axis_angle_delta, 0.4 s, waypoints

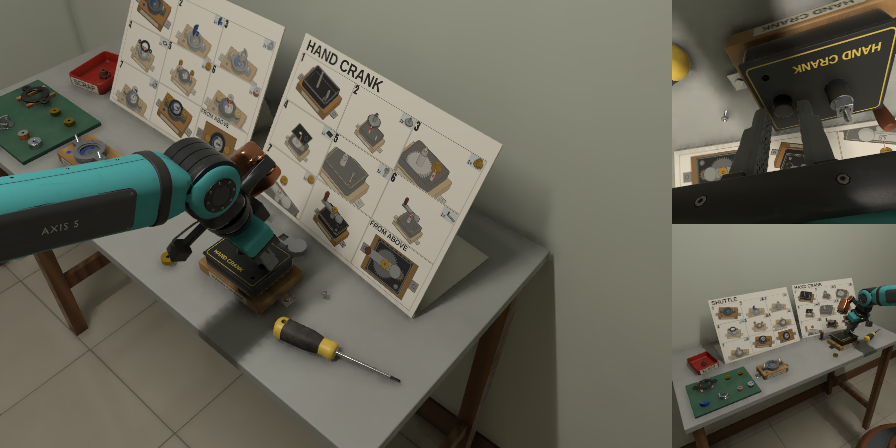R 562 147 874, 35 11 -93, -29 96 0, 25. Base. Camera 346 -488 1602, 34 62 -71, 88 -48 0

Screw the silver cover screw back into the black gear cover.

position: 2.8 -2.5 2.4; rotation: -0.36 0.24 0.90 24.7; gripper: 1.5
base: 0.0 0.0 0.0
